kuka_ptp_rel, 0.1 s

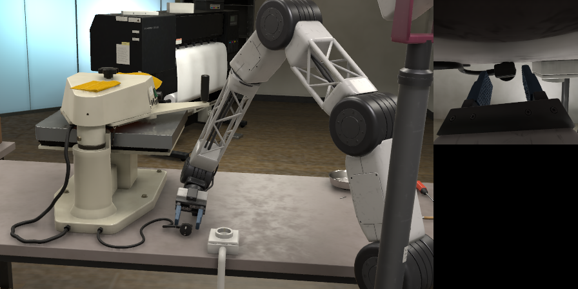R joints 2 21 24 104 39 80 15, 680 94 33, -55 63 -54, -70 -71 -12, 54. Camera -573 1097 731, 72 -64 -27, -66 -75 3

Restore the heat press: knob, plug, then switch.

PTP_REL {A1 0.03, A2 -0.06, A3 0.04, A4 0.08, A5 -0.01, A6 -0.04, A7 -0.04}
GRIP(20.1)
